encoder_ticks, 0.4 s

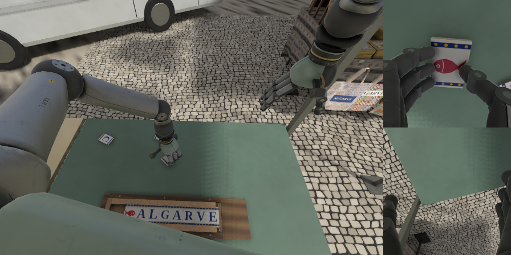R joints 132 28 -123 102 -72 33 68, 532 -174 454, 0 0 -100, 0 100 0, 126, tips 0 -75 145, 23 74 147, 0 74 147, -23 74 147. L joints 82 33 -125 93 -51 -7 26, 480 214 59, -1 -1 -100, 54 84 -2, 30, tips 0 25 145, 23 -23 147, 0 -23 147, -23 -23 147. Torso joints 912. Base. Head 14 53. Camera 128 19 810, 58 14 -80, 24 -97 0
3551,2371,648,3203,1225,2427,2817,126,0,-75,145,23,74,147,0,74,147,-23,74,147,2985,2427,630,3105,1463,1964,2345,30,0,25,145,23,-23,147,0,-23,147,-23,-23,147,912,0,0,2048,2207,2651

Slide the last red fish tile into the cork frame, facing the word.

3552,2371,647,3203,1224,2428,2816,126,0,-75,145,23,74,147,0,74,147,-23,74,147,2981,2342,635,3176,1435,1912,2111,15,0,7,138,23,-13,144,0,-13,144,-23,-13,144,910,0,0,2048,2205,2651
